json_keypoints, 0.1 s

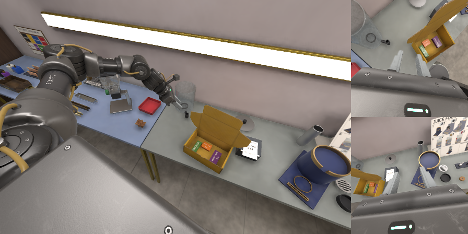R 554 -356 404, 80 17 -58, 21 -98 0, 54. L 595 328 278, 39 -42 -82, -72 -69 1, 35. Base. Camera 116 43 822, 55 35 -76, 54 -84 0
{"right": {"points": [458.0, -377.0, 473.6, 546.0, -320.0, 404.3, 561.6, -392.5, 404.3]}, "left": {"points": [548.3, 378.5, 376.4, 575.5, 308.8, 278.6, 615.4, 347.0, 278.2]}, "base": [0.0, 0.0, 0.000]}

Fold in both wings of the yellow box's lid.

{"right": {"points": [458.1, -377.9, 473.6, 546.1, -320.9, 404.4, 561.7, -393.4, 404.3]}, "left": {"points": [548.5, 377.5, 376.9, 575.7, 307.9, 279.0, 615.6, 346.1, 278.6]}, "base": [1.1, 0.0, -0.034]}
